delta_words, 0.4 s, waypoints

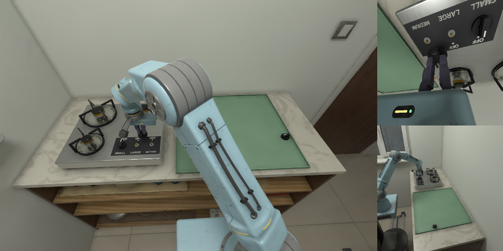R -202 528 463, 1 100 0, -100 1 2, 10. Base. Camera 1542, 0 73 68, 100 0 0

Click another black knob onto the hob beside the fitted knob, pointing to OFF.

R left 36 down 4 near 10 ccw 4 close 10 B500500500
